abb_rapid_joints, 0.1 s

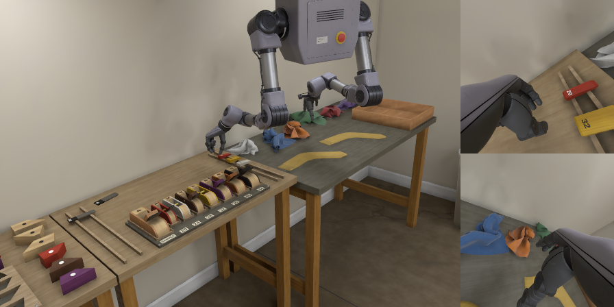R joints -29 -4 127 158 57 -161, 330 -196 1021, 7 -13 -99, 94 -32 11, 96, tips 15 -12 123, 26 105 124, 5 106 125, -16 106 122, -40 102 103. L joints -23 3 100 -28 -52 44, 320 353 937, -7 9 -99, -85 -53 1, 32, tips 15 -24 124, 23 -71 125, 5 -70 125, -11 -40 66, -27 -38 59. Torso joints 787. Base. Camera -1430 1008 1698, 85 -35 -39, -41 -91 -6
T_ROB_R: MoveAbsJ [-29.4,-4.1,126.7,157.7,57.3,-160.7], vmax, fine, tool0;
T_ROB_R: g_MoveTo 96.0;
T_ROB_R: Set_thumb [15.0,-12.1,123.1];
T_ROB_R: Set_index [25.9,105.4,124.4];
T_ROB_R: Set_middle [5.0,106.3,125.3];
T_ROB_R: Set_ring [-16.1,106.2,121.7];
T_ROB_R: Set_little [-39.7,102.0,103.2];
T_ROB_L: MoveAbsJ [-22.7,2.6,100.0,-27.9,-52.1,43.8], vmax, fine, tool0;
T_ROB_L: g_MoveTo 32.1;
T_ROB_L: Set_thumb [14.9,-23.5,124.2];
T_ROB_L: Set_index [22.6,-70.9,125.5];
T_ROB_L: Set_middle [5.0,-70.3,125.3];
T_ROB_L: Set_ring [-11.3,-40.3,65.6];
T_ROB_L: Set_little [-27.1,-37.8,59.0];
Set_torso [786.7];
Set_base [0.0,0.0,0.0];

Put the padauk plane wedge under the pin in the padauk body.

T_ROB_R: MoveAbsJ [-29.4,-4.0,126.7,157.8,57.4,-160.6], vmax, fine, tool0;
T_ROB_R: Set_thumb [15.0,-12.0,123.1];
T_ROB_L: MoveAbsJ [-19.3,1.4,98.3,-21.0,-47.7,34.3], vmax, fine, tool0;
T_ROB_L: Set_thumb [14.8,-23.6,124.3];
T_ROB_L: Set_index [22.6,-70.5,125.4];
T_ROB_L: Set_middle [5.0,-70.4,125.2];
T_ROB_L: Set_ring [-11.4,-40.2,65.7];
T_ROB_L: Set_little [-27.4,-38.0,58.8];
